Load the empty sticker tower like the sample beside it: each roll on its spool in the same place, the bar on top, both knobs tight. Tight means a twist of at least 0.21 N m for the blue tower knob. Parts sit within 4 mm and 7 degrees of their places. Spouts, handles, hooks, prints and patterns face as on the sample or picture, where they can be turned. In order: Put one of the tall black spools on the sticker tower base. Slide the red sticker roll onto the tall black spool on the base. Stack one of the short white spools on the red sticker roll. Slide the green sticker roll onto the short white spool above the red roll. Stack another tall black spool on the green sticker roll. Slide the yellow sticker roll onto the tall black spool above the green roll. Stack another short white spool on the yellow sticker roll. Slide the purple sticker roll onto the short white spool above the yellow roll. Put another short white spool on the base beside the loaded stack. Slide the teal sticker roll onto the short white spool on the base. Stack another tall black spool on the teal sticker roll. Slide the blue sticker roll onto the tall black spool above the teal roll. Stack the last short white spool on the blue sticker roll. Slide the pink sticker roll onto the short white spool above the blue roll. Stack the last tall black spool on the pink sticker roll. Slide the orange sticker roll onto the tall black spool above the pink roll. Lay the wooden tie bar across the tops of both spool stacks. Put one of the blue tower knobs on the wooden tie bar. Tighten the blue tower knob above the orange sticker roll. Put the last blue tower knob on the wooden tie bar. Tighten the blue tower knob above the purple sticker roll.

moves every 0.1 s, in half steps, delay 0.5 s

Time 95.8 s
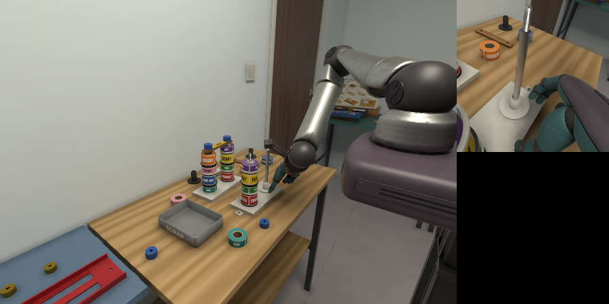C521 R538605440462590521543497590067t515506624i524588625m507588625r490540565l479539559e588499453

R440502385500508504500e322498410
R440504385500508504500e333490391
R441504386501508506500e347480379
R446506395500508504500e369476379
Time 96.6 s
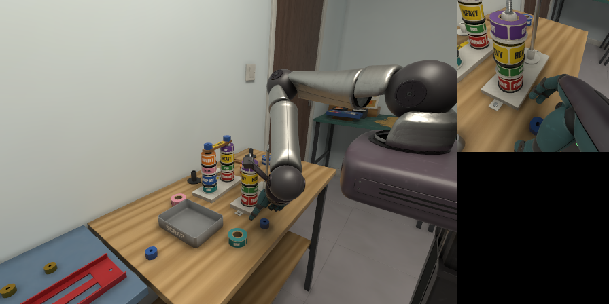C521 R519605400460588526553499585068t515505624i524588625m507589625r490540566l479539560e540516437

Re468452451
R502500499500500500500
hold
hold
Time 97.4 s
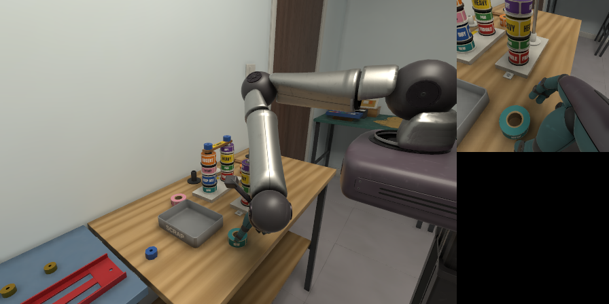C521 R509607382459587529557499582068t515505624i524588625m507589625r490540566l479539560e519517416

R489536513t500504500i500495500m500495500
R494524505t500504500i500495500m500495500
R501514502t500504500i500495500m500495500
Rt500499500i500500501m500495500
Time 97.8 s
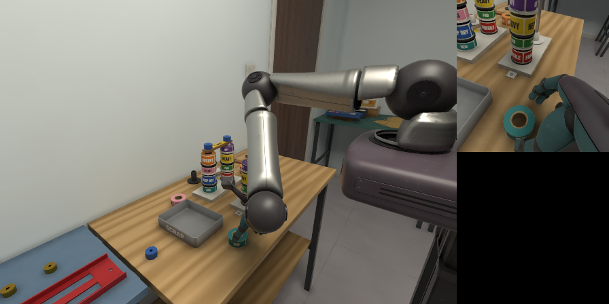C521 R507610384459587528557499582063t515508624i524585625m507586625r490540566l479539560e519517416

Rt500501500i499500500m500499500
Rt500507499i499497499m500498499r500500499l500500499
Rt501514499i500494499m500496499r500500497l500500497
Rt501516498i500493499m500494498l501500497
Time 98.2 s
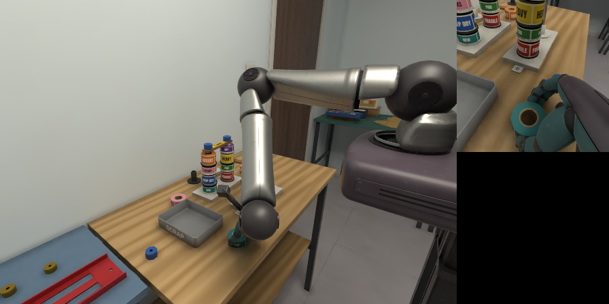C521 R504616386458586528556500583052t515512624i524579625m506580626r490540566l479539560e516514411

Rr500500497l501501497
Rt501515498i499491499m499492498r500500497l501501497
R504498503r500500497
Rr500500497l500500498
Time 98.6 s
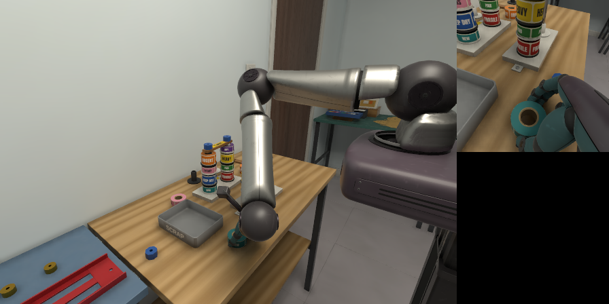C521 R504616386459587528556500583051t515513624i523578625m507578625r490540565l479539559e516515411

hold
Rm500493499r500501497l500500498
hold
hold
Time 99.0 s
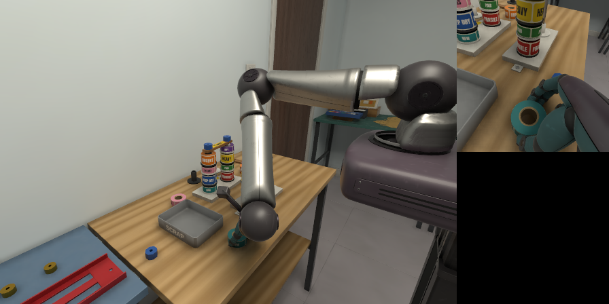C521 R504616386459587528557500583049t515514624i524578625m506578625r490540561l479540555e516515411

R504480500500496500500t500515498r500501499l500501499
R504458500500490500500
R504428503500482500500
R504406507500476500500r499501499l500501499
R508390516500472500500
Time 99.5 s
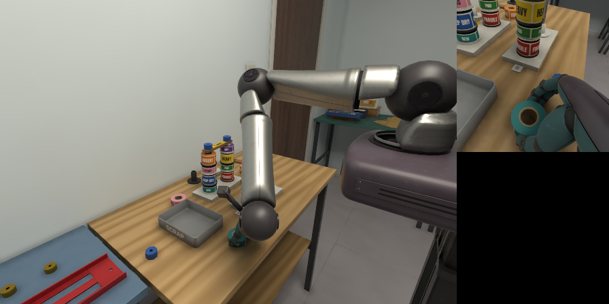C521 R504616386459587528557500582049t515514624i524578625m506578625r490541558l479540553e516515412

R515382524500470500500e552386534
R518382535500470500500e571378546
R524384546500468500500e593374544
R528390558500468500500e617366547
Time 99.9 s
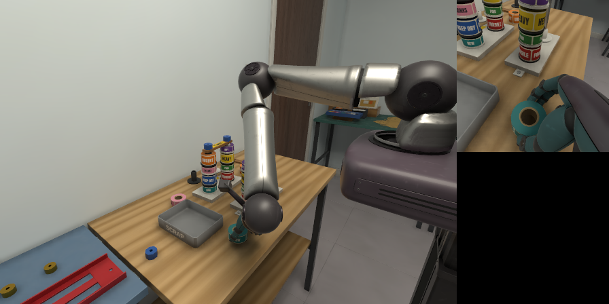C521 R505610386457587526552500585049t514514624i524578625m506578625r490542557l478541552e517509413

R531398569500468500500e644364543
R536406578500468500500e672366532
R541414587500468500500e698370512
R543424592500468500500e712378487
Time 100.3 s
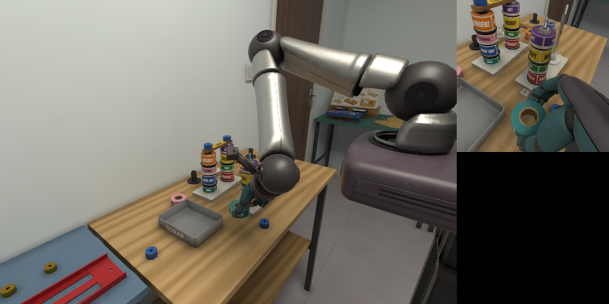C521 R506591389454587518536501593049t514514624i524578625m506578625r490542556l478542551e525490419

R545432596501470502500e705378443
R546440598503470501500e683386401
R547446599502470499500e657408382
R549456603500468500500
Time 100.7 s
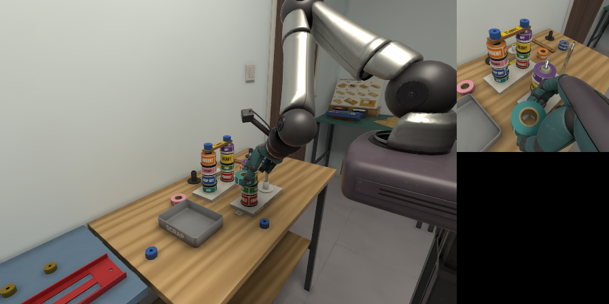C521 R510572400451587508518501598049t514514624i524578625m506578625r490542556l478542551e549466426

R550464609500468500500
R555482614499468498500
R554496616499468498500
R550516605500472500500
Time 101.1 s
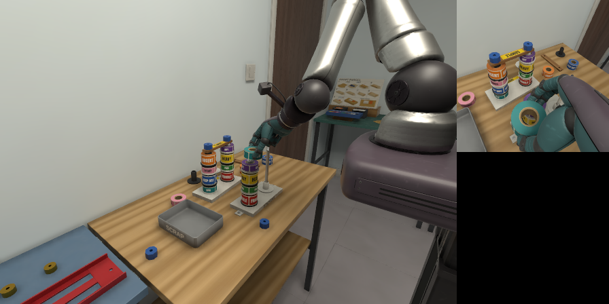C521 R517560417450587499499500600049t514514624i524578625m506578625r490542556l478542551e584444419

R543532591500474500500
R532538567500480500500
R523534549500484500500
R514522527
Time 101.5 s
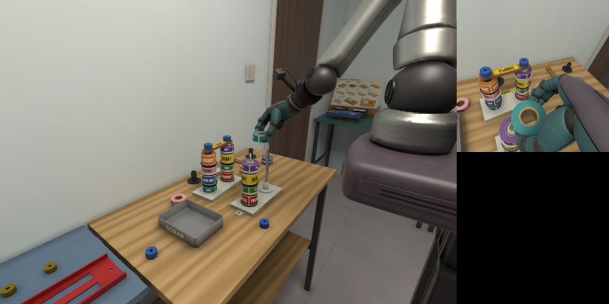C521 R526553435452587490479500598049t514514624i524578625m506578625r490542556l478542551e607437406

hold
hold
hold
hold
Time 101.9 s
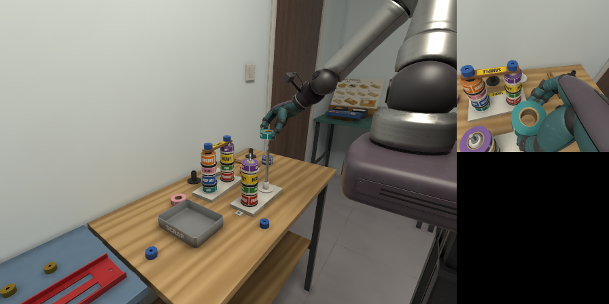C521 R533558452455587481463501593049t514514624i524578625m506578625r490542556l478542551e623447415

hold
R499498498
R496498497
hold
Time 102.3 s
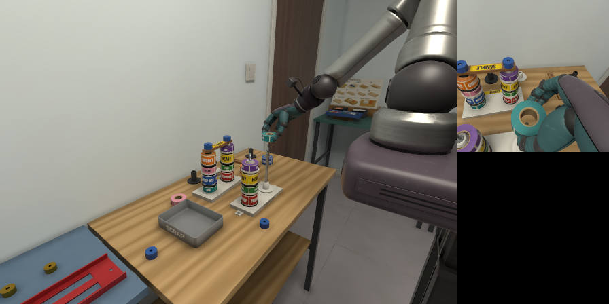C521 R535561455456587480460501591049t514514624i524578625m506578625r490542556l478542551e626452418

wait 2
R500520500503496501500
R498544501503494501500
R499572503
R501590502
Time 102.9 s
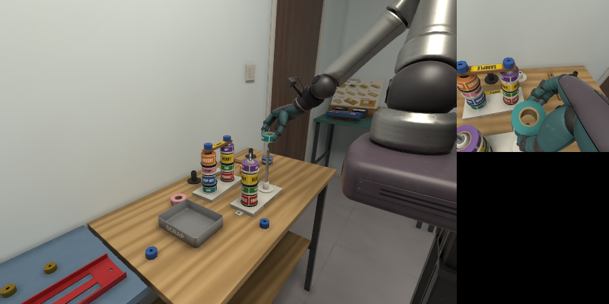C521 R535561455456587480460501592049t514514624i524578625m506578625r490542556l478542551e626452418

R502602499t502515498m501493498
R501606497e519612567
R501606497e517616559
R499604498e515616551
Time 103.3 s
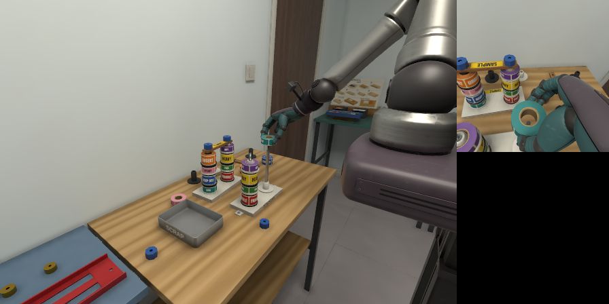C521 R534565455456587480458500591049t514514624i524578625m506578625r490542556l478542551e627455421

R499604498e509612543
R501602497e509608534
R501590497e506596524
R501574497e504578516
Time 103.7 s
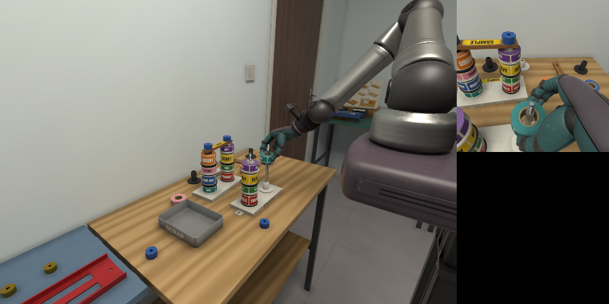C521 R534583456456587479457500590049t515514624i524578625m507578625r490542556l478542551e629471434

R501552497e505554509
R499534498t501511499i499494499m500495499e501534506
R500518500t500504500i500498500m500498500e499522503
R502510499t500499500i500501500m500501500e503510501
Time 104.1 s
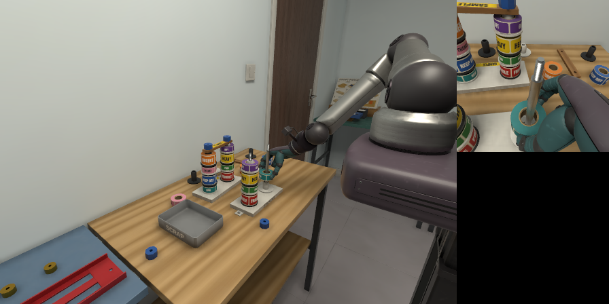C521 R534601456456587479457500590049t515514624i524578625m507578625r490542556l478542551e632492442

Rt500497500i500503500m500503500e500506500
R501500497t500495500i500505500m500505500
Rt500492500i500510500m500510500r500500503l500499504
Rt500494500i500507500m499508500r500499504l500499503
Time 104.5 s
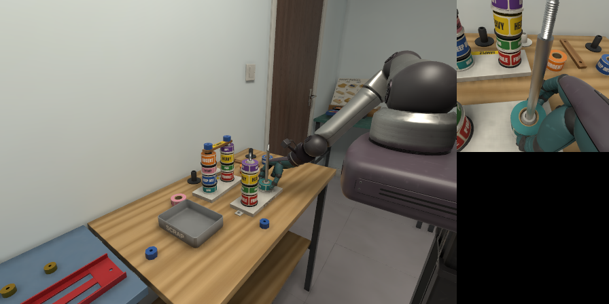C521 R534611456456587480457500591049t515513624i524578625m507578625r490542556l478542551e632503444

Rt500497500i500504500m499504500r500498507l501498506
R503498501l501499503
R514490506501502502500t500501500r500501503l500500503
R529480517501506502500r500500502l500500502
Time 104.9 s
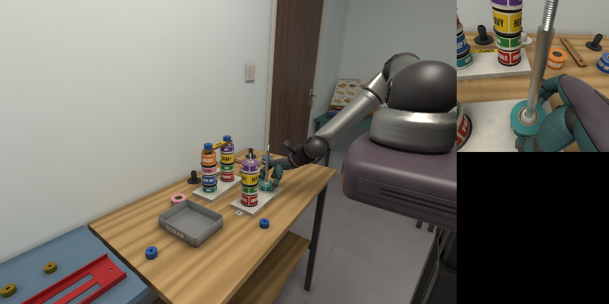C521 R534612456456587480457500591058t515509624i524582625m507582625r490542556l478542551e632505444

R539470541500512500500r500500502
R542466564500516500500t500506500i500494500m500494500r500499502l501499502
R534466591500520500500t500512500i500488500m500488500
R521472606498520501500t500512500i500488500m500488500
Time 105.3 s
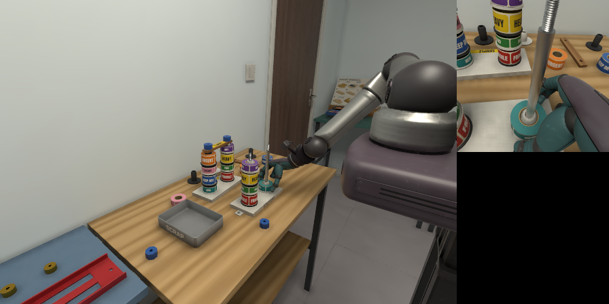C521 R535612456456587480458500591069t515505624i524588625m506588625r490540563l478540557e632505444

R508478615500522500500t500501500i500499500m500499500
R498482618500522500500t500504500i500498500m500498500r500500499l500500499
R493486616500522500500t500503500i500496500m500496500r500500501l500501500
R489488618501522502500m500495500r500500501
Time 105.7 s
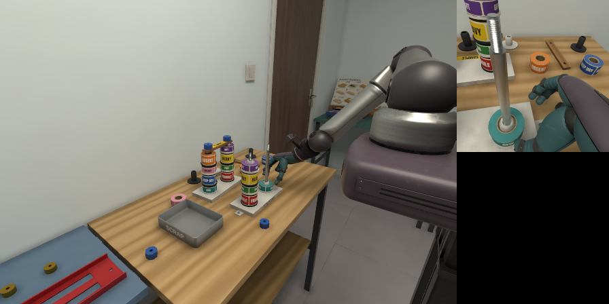C521 R541607464454587483464499593061t515508624i524585625m506585625r490540566l479539559e636500441

R487490617501522502500t500502500i500499500m500499500r500500501
R485490618500522500500t500508499i499496500m500497499r500500498l501500499
R485490618502522499500t500503500i500498500m500498500r500500499l500499500
R485490618502522499500t500499500i500499500m500499500
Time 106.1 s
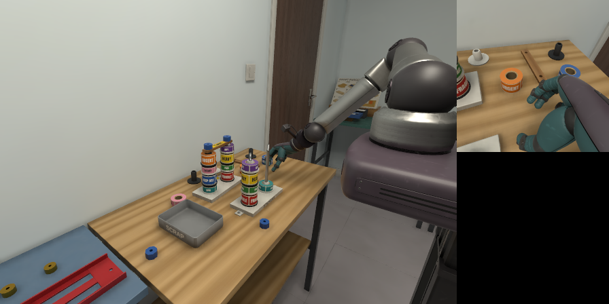C521 R542603485452587489477500597046t515516625i524577625m506577625r490540565l479539559e632495442

R484492617502522499500t500497500i500502500m500501500r500500501
R484492617500522500500m500501500
R484492617500522500500i500501500
R486492616501522502500
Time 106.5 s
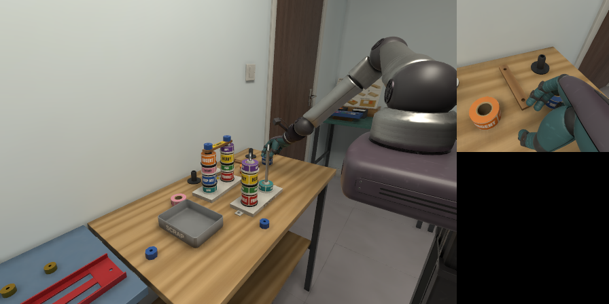C521 R540602506450587494490501599035t515522624i523572625m506573625r490540566l479539559e621493447

R486492607503520501500
R488494594502518499500
R489500571502516499500
R492502549502512499500
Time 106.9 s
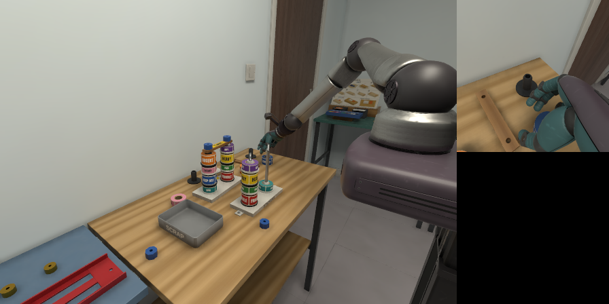C521 R537601528450587501503501600038t515520624i523573625m506573625r490540566l478539560e605494451

R495504525
hold
hold
hold
